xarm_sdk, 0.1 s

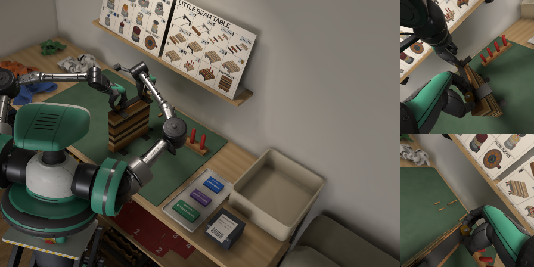R 650 -130 1085, 0 1 -100, 100 -5 0, 20, tips 13 30 124, 24 65 125, 6 65 125, -9 40 60, -21 40 54. L 518 -59 1085, 0 1 -100, -88 47 0, 20, tips 16 -30 124, 24 -65 125, 5 -64 124, -10 -40 60, -21 -40 54. Base. Camera -799 -521 2232, 74 5 -67, 19 -97 14
right.set_servo_cartesian([649.9, -130.4, 1084.5, -179.9, -0.4, 87.2])
right.set_gripper_position(181)
right.move_thumb(13.4, 29.6, 124.1)
right.move_index(24.0, 65.4, 125.2)
right.move_middle(6.2, 64.8, 125.3)
right.move_ring(-9.5, 40.3, 59.7)
right.move_little(-20.7, 39.8, 53.9)
left.set_servo_cartesian([517.9, -58.7, 1084.5, 179.7, 0.4, -118.3])
left.set_gripper_position(177)
left.move_thumb(16.3, -29.6, 124.3)
left.move_index(23.6, -64.7, 125.1)
left.move_middle(5.5, -64.5, 124.4)
left.move_ring(-9.7, -40.5, 59.7)
left.move_little(-21.1, -39.8, 54.2)
base.move(0.0, 0.0, 0.0)

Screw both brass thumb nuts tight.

right.set_servo_cartesian([651.6, -130.7, 1084.1, -180.1, 0.3, 57.2])
right.set_gripper_position(50)
right.move_thumb(15.7, 41.7, 120.2)
right.move_index(23.1, 60.6, 123.1)
right.move_middle(6.1, 59.1, 123.4)
right.move_ring(-9.5, 41.3, 56.7)
right.move_little(-20.6, 39.7, 52.8)
left.set_servo_cartesian([518.9, -58.2, 1084.1, 179.7, -0.1, -148.3])
left.set_gripper_position(48)
left.move_thumb(15.3, -43.6, 120.3)
left.move_index(22.6, -57.8, 123.1)
left.move_middle(5.5, -59.5, 122.7)
left.move_ring(-9.7, -41.5, 56.7)
left.move_little(-21.1, -40.8, 52.2)
base.move(-0.1, -0.1, 0.0)
